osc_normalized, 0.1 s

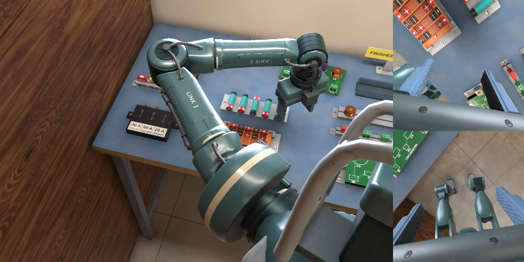R 350 -39 1080, 0 0 -100, 0 -100 0, 110. L 372 346 1000, 0 -1 -100, 95 -30 0, 74. Base. Camera -206 15 1827, 35 45 -82, 76 -65 -4

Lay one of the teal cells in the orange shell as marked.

[0.000, 0.000, 0.000, 0.000, 0.000, 0.000, -1.00, 0.087, 0.136, -0.080, 0.003, -0.007, 0.190, -0.35, 0.000, 0.000, 0.000]
